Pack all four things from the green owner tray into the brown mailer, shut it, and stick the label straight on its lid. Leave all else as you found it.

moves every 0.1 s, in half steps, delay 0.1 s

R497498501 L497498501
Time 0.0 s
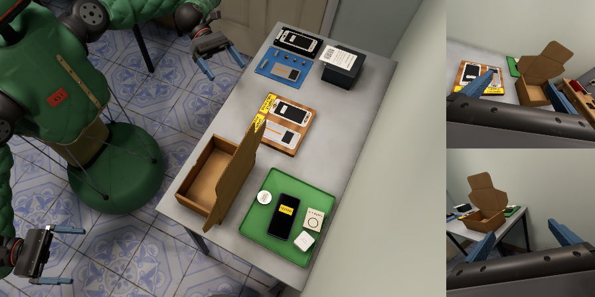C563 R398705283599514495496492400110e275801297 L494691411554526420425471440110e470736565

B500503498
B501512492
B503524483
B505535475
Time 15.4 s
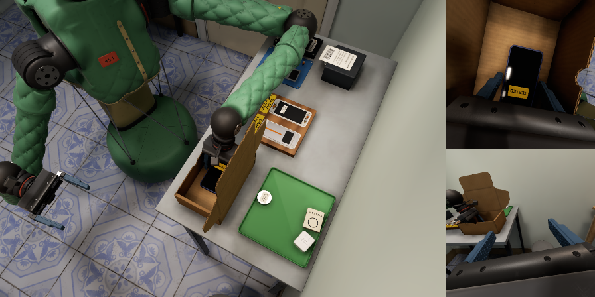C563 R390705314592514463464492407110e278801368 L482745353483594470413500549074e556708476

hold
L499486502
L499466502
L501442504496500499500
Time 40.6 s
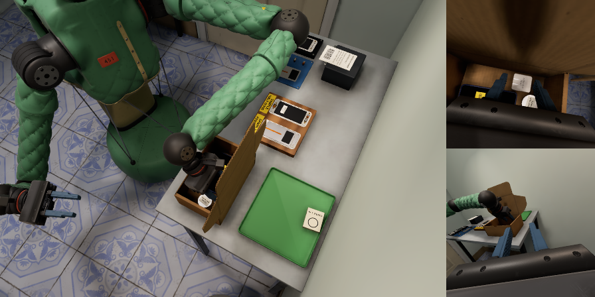C563 R392702314600500493493505400036e284805368 L488731333547584473449501414055e540680445

R508484503511474481500 L525452596506510502500
R508486501511474481500 L528460599506508502518e537484581
R507486498514474479500 L532464601505508504500e539488593
R505484498514474479500 L535468602503508503500e534492595
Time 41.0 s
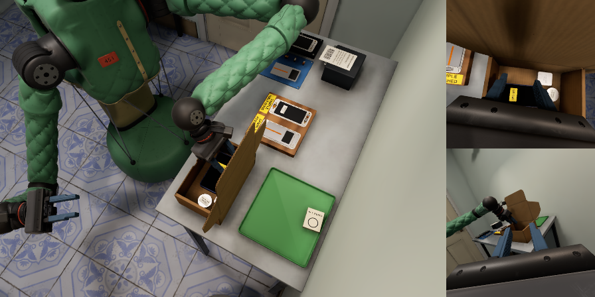C563 R393700314598486512514513402036e295809367 L493721353544585472443503418055e549675462

R508484496516476480500 L542474602504506501500
R508484496516478478500 L548478598504504501500
R506482496518478479500 L555482594506504502500
R506484494518478479500 L564486589
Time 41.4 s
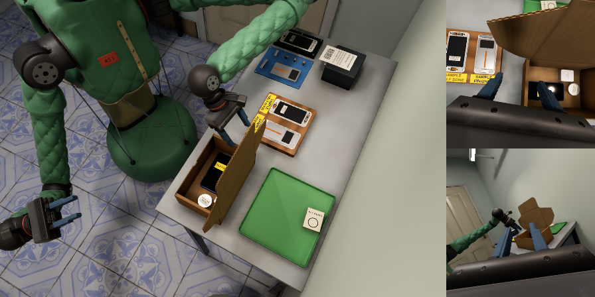C563 R395697313591468526534521408036e308813367 L503716374541587472439504421073e557674485

R508484495520480480500 L574494578504502501500e517514606
R509484493523482478500 L585500565e513518605
R509482493523484478500 L595506543501500503500e509522588
R508484490524484481500 L603512522
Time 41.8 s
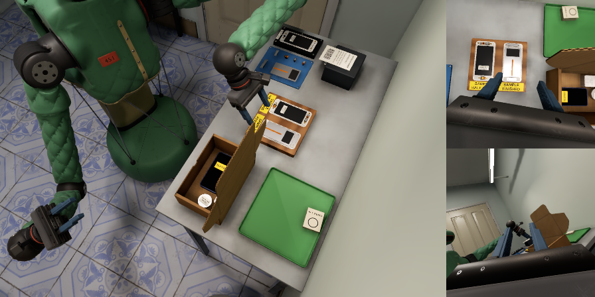C563 R396694311580450532551528419036e321816369 L520715389540588473437505422073e560677510

R509484488526484482500 L604512495502498501500
R509484488528486482500 L596514471502496501500
R509484486530486483500 L587514447500494500500
R510486484531488486500 L578514430e500508447
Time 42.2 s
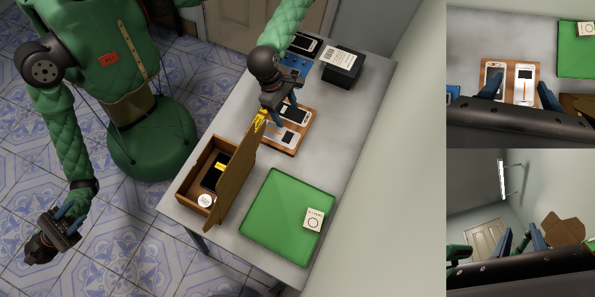C563 R399691308569433529564536432036e333819372 L542719387539589475439505421073e561682519

R510486484530490487500 L561514420499494497500e499504432
R510486484532492488500 L549514407499492497500e495506407
R512486483534494489500 L534516400498492499500e493508402
R515488482535494491500 L524516394498492499500
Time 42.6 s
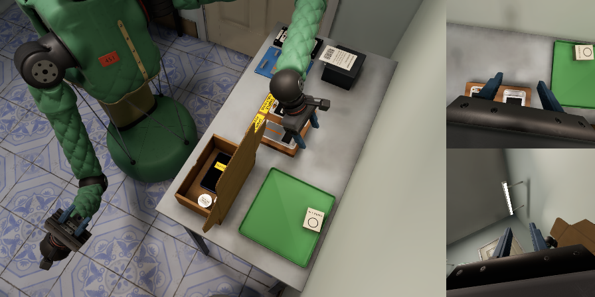C563 R402688304560422517572544447036e341821377 L556723368540589477443505418073e561683507

R514490484534494495500 L512514396496492499500
R514490484535496498500 L505518391497490497500
R515490482534498500500e478502501 L499516391497488497500
R518490481536498500500 L491516390496488499500
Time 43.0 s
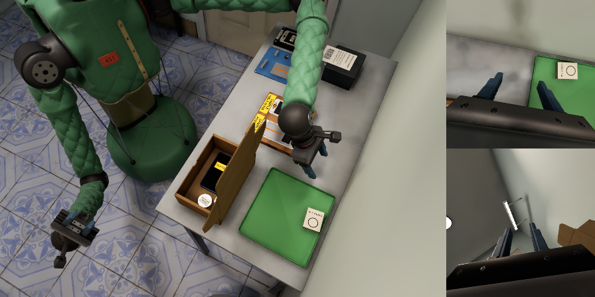C563 R406686300557418498575554462036e341823380 L560728346542588479449504414073e558684485

R519492483535498502500 L487518395494488498500
R518492485534500506500 L482516402494488498500e457514389
R517494487530500506500e388466451 L481512419496488499500e459508407
R514496490525498507500e388454445 L484506439496490499500
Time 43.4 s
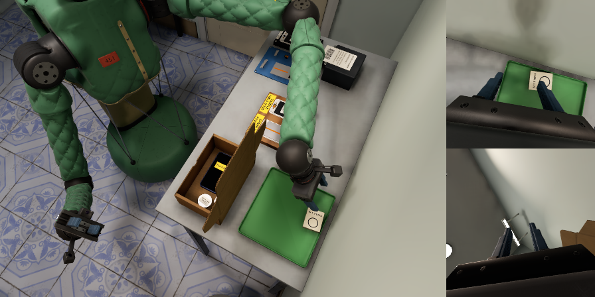C563 R411685296560424476574564480036e319818373 L557732322545587481458502409073e549686458

R515494493523498506500e381438436 L486506450496492499500
R514494497519500507500 L489506460496494499500
R512496496514500507500 L491504467496496499500
R507496498509500505500e440448461 L495500483
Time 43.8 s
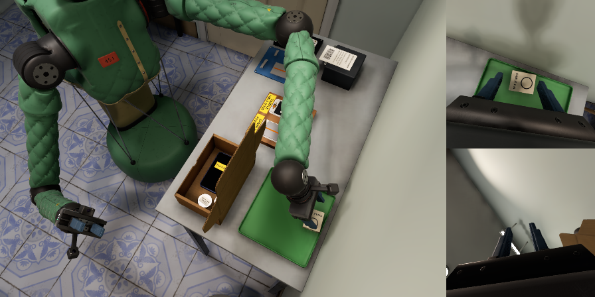C563 R413685294563430466571569490036e299807363 L555734313546587482462501407073e545687450

Re482482485
Re505502498
R501496504e510506502
Re512506502
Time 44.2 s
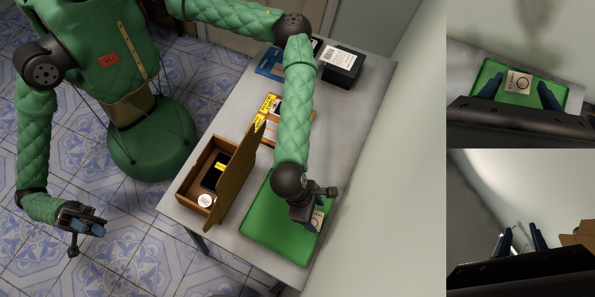C563 R414685294564432464570571491036e290800357 L555734312546587481463500407073e544687448

hold
L501500503
L501510503
L501522503
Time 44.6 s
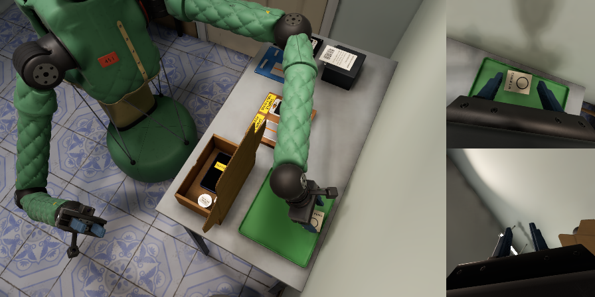C563 R414685294564432464570571491036e290800357 L555735311547586481462500407073e544687448

L501534503
L501536503
L501528503
L501518503
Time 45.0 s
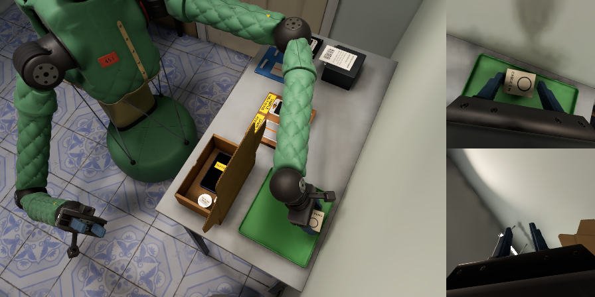C563 R414685294564432464570571491036e290800357 L555742311546587481463500407073e544691448

L499508504
L499500504
hold
L501496503500500500497
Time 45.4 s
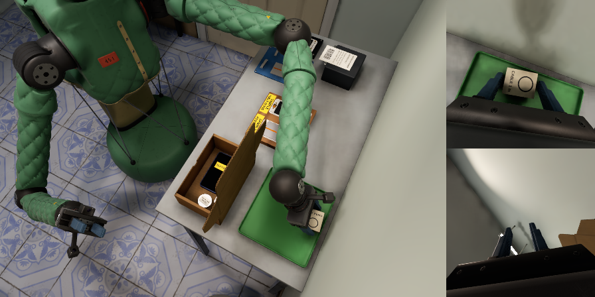C563 R414685294564432464570571491036e290800357 L555744312547586481463500407073e544692448

hold
L499496502500500500497
hold
L499498502500500500497
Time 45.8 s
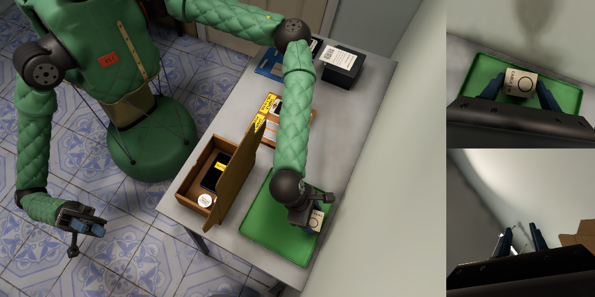C563 R414685294564432464570571491036e290800357 L555744311547587481463500407067e544692448

hold
L501498504500500500497
L501496504
L501496503500500500497
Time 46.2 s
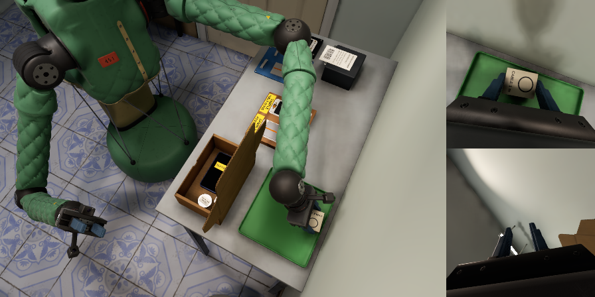C563 R414685294564432464570571491036e290800357 L555745312547587482463500407062e544692448

L499496502
hold
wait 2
R504494501504498501500e483476481 L501480503
R509494499509498503500e450442461 L502462507
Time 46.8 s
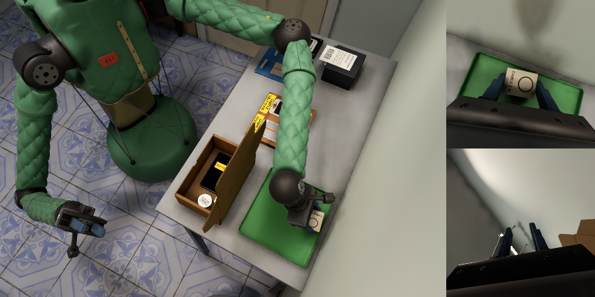C563 R414685294564432464570571491036e290800357 L555744311547587482463501407061e544692448

R512494496517498506500e432412446 L504450523
R515498495520498509500e436402443 L508452543
R519498494521498512500e440392442 L514454567
R519498494521496512500e447388447 L519458588500502500500
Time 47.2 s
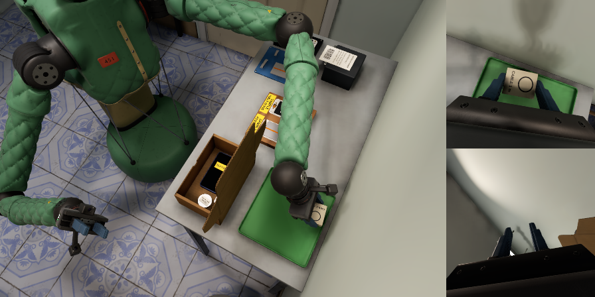C563 R417685292568441457566575502036e272776344 L556735318547586482463501407061e548687456

R519496494521496512500e458390451 L519462600
R519498494521496514500e467396456 L515466605500502500500
R519500494520496516500 L509470605
R519500494520496516500 L504474606499502502500
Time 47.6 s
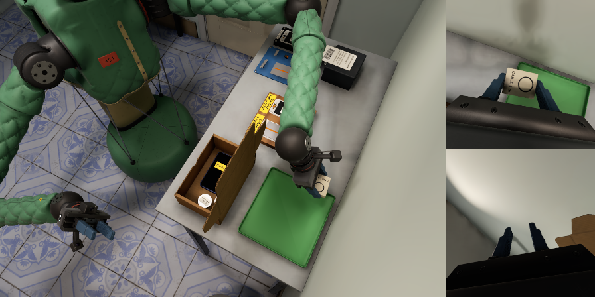C563 R421685290574453452560579515036e265757337 L560728336547586481461500408061e554684472

R519500494520494516500 L497476607499504502500
R520500497518494515500 L491480607e517494587
R520500497517494517500 L480482608502502501500
R518500496517494517500 L470484606502502501500
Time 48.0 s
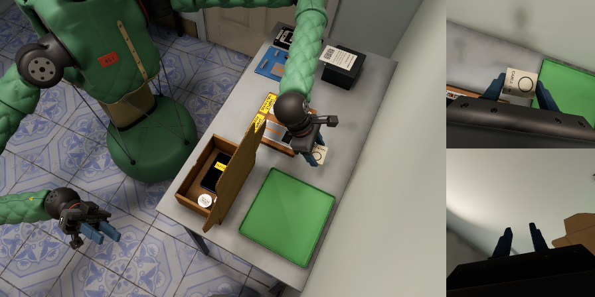C563 R425686289580469449550582528036e261738330 L559723359546586479459500409061e560683495

R518500498517494517500 L460488600502502501500
R520500499517492519500 L448490596502502501500
R520500499517492519500 L431492584500504500500e502500554
R520500499517492519500 L418494573e500494536
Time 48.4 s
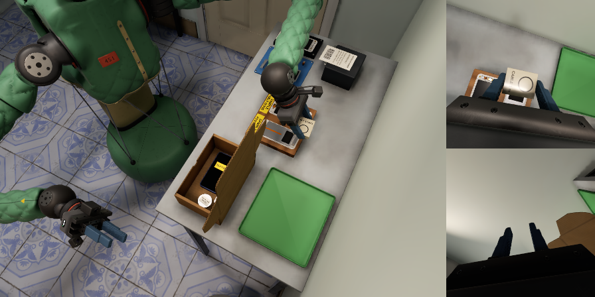C563 R429687287585486450538583541036e260724327 L550721381546586479458500409061e561683513

R520502499515492518500 L404494553501502503500e499494504
R519502500515490518500 L397492531501502503500e498492476
R520502499515490518500 L393492502e497486444
R519500500515490518500 L393490478500502500500
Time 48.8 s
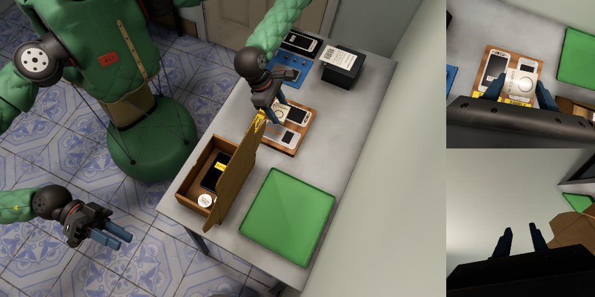C563 R433688287589503455524582553036e263716324 L531719392545586478456500410061e561681517

R520502503515490518500 L401492456500504500500
R521502501515490518500 L411496440502504501500
R520500503512488519500 L423498425e481490381
R520500503512488519500 L435498415499502502500e473486382
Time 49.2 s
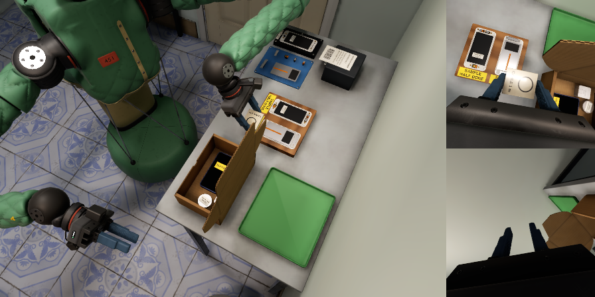C563 R438689286591520463509578562036e267712320 L510718383545586477454501411061e559678497

R519500505513488517500 L449500407497504501500
R519500505513488517500 L461502407498504499500
R519498505513488517500 L470504413
R519498505513488517500 L478506420500502500500
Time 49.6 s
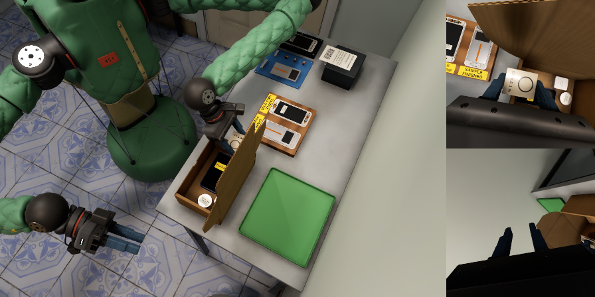C563 R442690286590535474493571570036e274709316 L498719363544587476452500412061e553675474

R516500504510490514500 L486504440
R509498503505492508500 L492500463
R506496506 L495498483498502499500
hold
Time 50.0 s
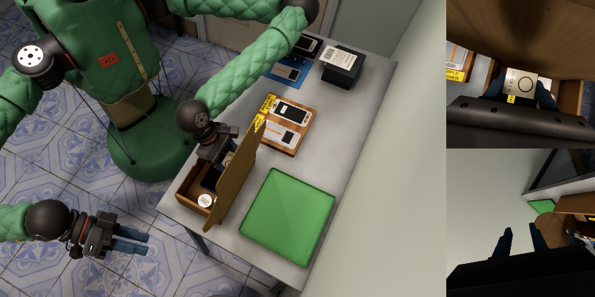C563 R445690286588546484480565574036e281709313 L495721349544587476451501413061e549676461

hold
hold
hold
hold
R501494504
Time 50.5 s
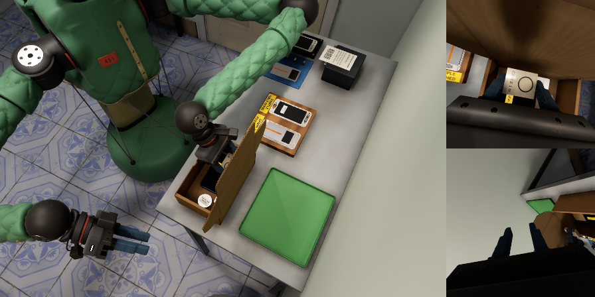C563 R446690286587546484480564574036e281709313 L495721348544586476451501413061e548676461

hold
R501494504
hold
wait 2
L504512501498500499500
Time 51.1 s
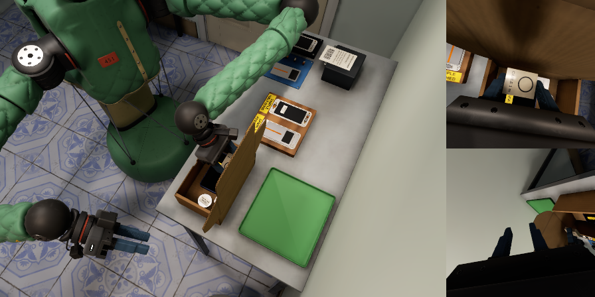C563 R446690286587546484480564574036e281709313 L495721348544586476451501413061e548676461

L507528498497500497500e500516494
L512546496496500494500e502522494
L513558494494500494500
L510564497
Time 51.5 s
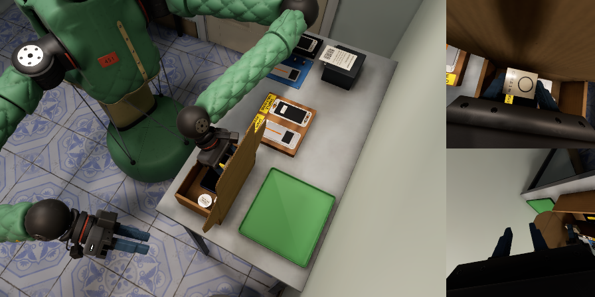C563 R446690286587546484480564574036e281709313 L496727347546585474451500413061e549678461

L504560501499500497500
L501548503
L499538502
L499522502
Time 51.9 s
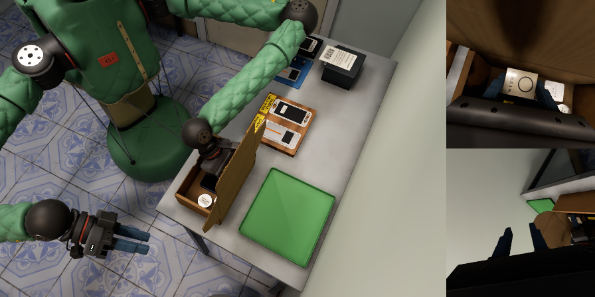C563 R446690286587546484480564574036e281709313 L497740346548583473451500413061e550685460

L499512504
hold
L501500503
hold
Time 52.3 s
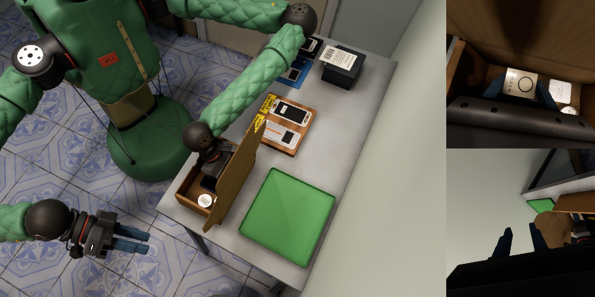C563 R446690286587546484480564574036e281709313 L497744346548583473451500413061e550688460

hold
R503496503503498503500 L499496502500500500508
R507498505506496506500 L499494502
R513498505507492511500 L501476503e496490494
